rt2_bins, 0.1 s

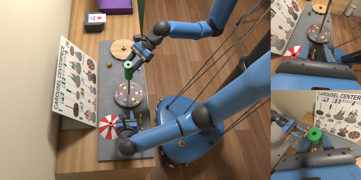R 482 -33 295, 66 45 -60, 57 -82 0, 39. L 507 130 131, 0 -83 -56, -100 0 0, 44. Base. Camera 515 499 1090, -6 -46 -88, -100 8 3

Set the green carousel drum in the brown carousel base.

0 128 128 128 128 128 128 178 128 128 128 128 128 128 136 128 128 128
